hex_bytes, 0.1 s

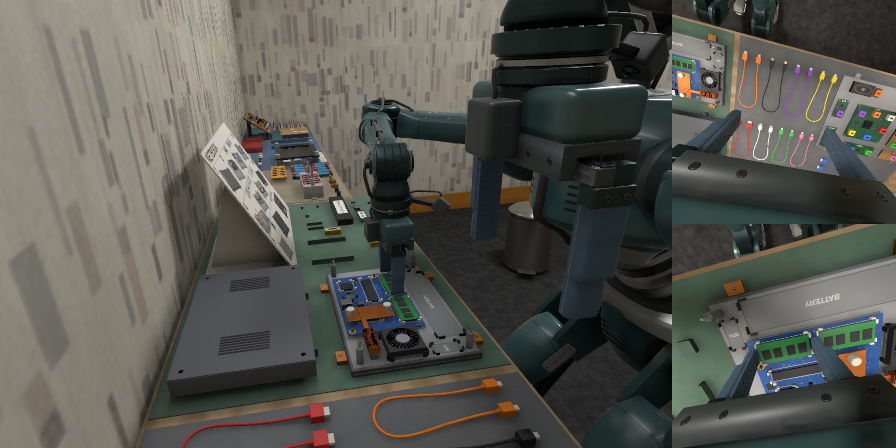R 81 368 659, 0 100 0, 15 0 -99, 71. L 132 141 275, 0 100 0, 15 0 -99, 110. Base. Camera 407, -2 37 93, 100 5 0

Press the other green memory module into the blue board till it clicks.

7F68017FE8008008005A7800800800800800800000800800800
